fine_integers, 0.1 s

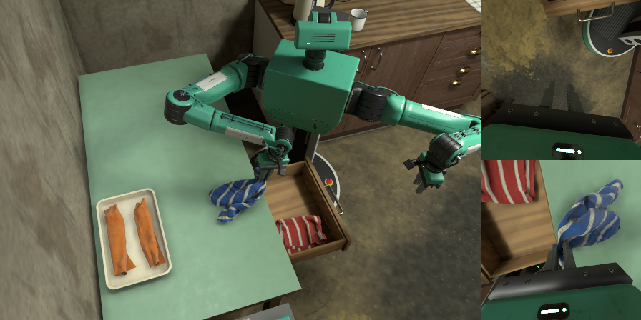R 428 -45 886, 16 -20 -97, 61 -75 25, 10. L 353 476 1012, -1 -1 -100, -94 -33 1, 24. Base. Camera 1273 153 2139, -57 -20 -80, -36 93 2
42817,-4490,88564,27311,9669,1175,1044,35323,47616,101188,25564,-18102,-13,2434,0,0,0

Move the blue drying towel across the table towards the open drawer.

41234,-2493,86798,27072,9574,1294,557,35315,47590,101207,25564,-18103,-7,2434,0,1,0
